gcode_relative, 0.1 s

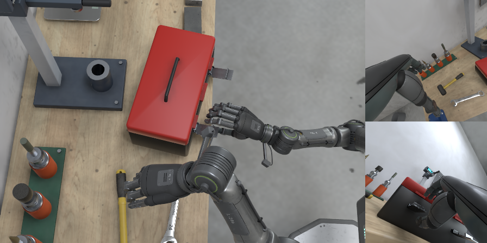R 592 -426 997, 91 -20 -37, 36 -8 93, 66, tips 18 14 148, 25 98 149, 5 97 149, -15 98 145, -33 101 130. L 724 -80 1453, 0 0 -100, -100 0 0, 114, tips 18 13 147, 25 -124 148, 5 -124 149, -15 -125 145, -33 -123 122. Camera 645 250 2706, 3 -37 -93, -100 -5 -1

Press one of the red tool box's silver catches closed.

T1 G91 G1 X3.5 Y1.1 Z8.0 A0.0 B0.0 C0.0 S65.9
T2 G91 G1 X-0.1 Y0.4 Z0.0
